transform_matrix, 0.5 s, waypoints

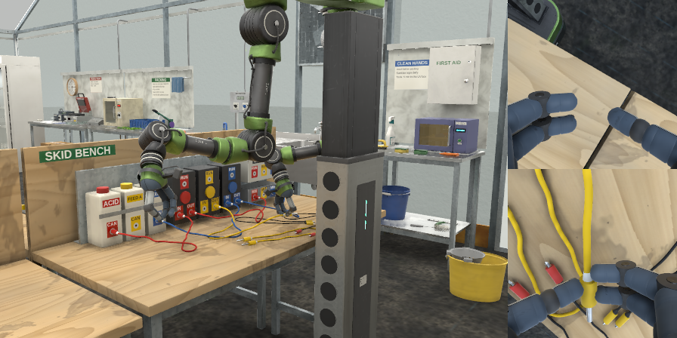R 201 -61 60, 0 -12 -99, 93 -35 5, 6, tips 0 -16 126, 12 7 130, -12 8 130. L 97 621 204, -24 -11 -97, -42 91 0, 27, tips 0 23 130, 12 -22 131, -12 -21 131. Base. Camera -920 1420 546, 65 -74 -16, -75 -66 0
right matrix: 0.357 0.934 0.001 0.201 0.927 -0.354 -0.124 -0.061 -0.115 0.045 -0.992 0.060; gripper: 0.006; thumb: 0.000 -0.016 0.126; index: 0.012 0.007 0.130; middle: -0.012 0.008 0.130
left matrix: -0.876 -0.420 -0.236 0.097 -0.405 0.907 -0.111 0.621 0.261 -0.002 -0.965 0.204; gripper: 0.027; thumb: 0.000 0.023 0.130; index: 0.012 -0.022 0.131; middle: -0.012 -0.021 0.131
base: 0.000 0.000 0.000

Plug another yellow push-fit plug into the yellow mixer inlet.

right matrix: 0.368 0.910 0.193 0.116 0.930 -0.365 -0.051 -0.200 0.024 0.198 -0.980 0.076; gripper: 0.000; thumb: 0.000 -0.004 0.120; index: 0.012 -0.004 0.123; middle: -0.012 -0.003 0.124
left matrix: -0.876 -0.420 -0.236 0.096 -0.405 0.908 -0.110 0.621 0.260 -0.001 -0.966 0.204; index: 0.012 -0.022 0.130
